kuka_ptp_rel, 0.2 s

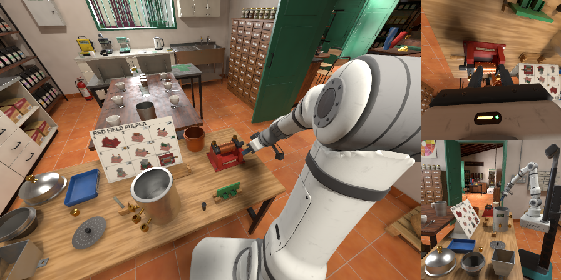R joints 15 8 126 43 41 -86, 501 -16 215, 32 37 -87, -64 76 9, 36. Torso joints 480. Base. Camera 7 152 719, 75 2 -66, 2 -100 0

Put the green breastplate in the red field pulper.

PTP_REL {A1 -8.50, A2 -8.82, A3 4.64, A4 -22.08, A5 -4.96, A6 14.48}
